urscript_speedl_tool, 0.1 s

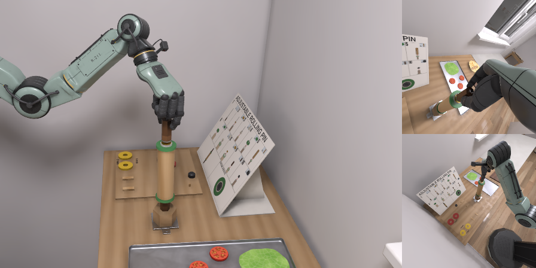R -65 490 1012, 0 100 0, 69 0 -72, 13, tips 20 34 148, 21 80 150, 8 53 77, -13 49 69. Camera 1643, 3 46 89, 100 -6 0

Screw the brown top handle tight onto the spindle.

speedl(in_tool([-0.003, -0.008, 0.000, -0.01, -0.02, -1.63]), a=5)
rq_move(221)
set_thumb([0.000, 0.000, 0.000])
set_index([0.000, 0.000, 0.000])
set_middle([0.000, 0.000, 0.000])
set_ring([0.000, 0.000, 0.000])
